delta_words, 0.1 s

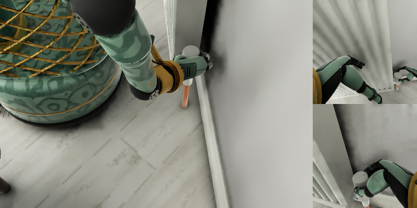R 70 526 435, 2 61 79, 100 0 -3, 35, tips 13 15 104, 18 63 105, 4 63 105. L -37 284 561, 14 93 -35, -91 -3 -42, 81, tips 13 10 103, 18 -89 104, 3 -89 105. Camera 766, -2 86 50, 100 2 0

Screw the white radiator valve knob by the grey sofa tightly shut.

R left 1 down 1 away 1 cw 2 close 16t502528491i499480494m500490497 L right 0
